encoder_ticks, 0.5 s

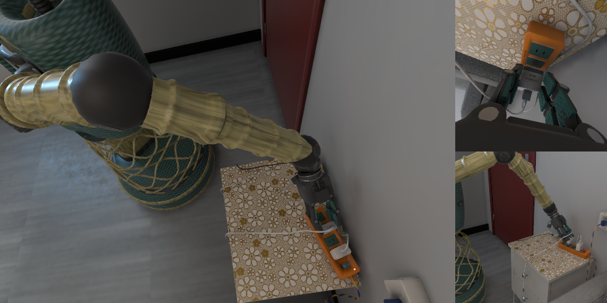R joints 119 -10 29 87 84 51 -52, 888 51 84, 61 -35 -71, 50 86 0, 41. Torso joints 397. Camera 855 -185 891, -38 28 -88, 79 60 -14
3403,1929,2381,3036,3003,2634,1455,41,397

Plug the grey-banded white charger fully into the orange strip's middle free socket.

3396,1921,2380,3046,2955,2661,1501,32,398
